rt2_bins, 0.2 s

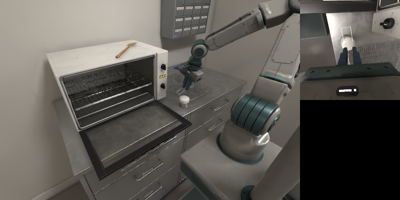R 427 -82 1044, 22 0 -98, 97 3 22, 14. Camera -58 503 1444, 69 -48 -55, -58 -81 -2

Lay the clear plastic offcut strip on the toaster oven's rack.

0 117 162 138 129 115 125 225
